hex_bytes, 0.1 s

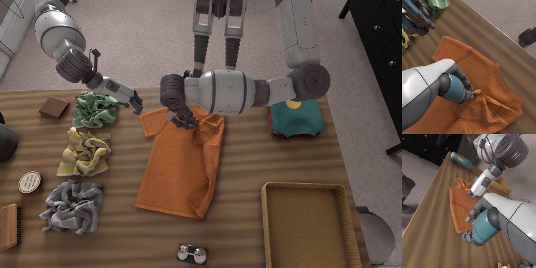R -330 768 478, 0 100 0, 93 0 -35, 28, tips 21 34 153, 30 82 155, 6 82 154. L -84 824 423, 57 81 -10, 80 -58 -14, 0, tips 21 -50 154, 29 -68 155, 6 -64 154. Base. Camera 1641, -5 91 41, 100 6 0

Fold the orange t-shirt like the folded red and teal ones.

800800800800800800C448008008008008008008008008008057EA7F0800800800FFF800800800800800800800800800800800800
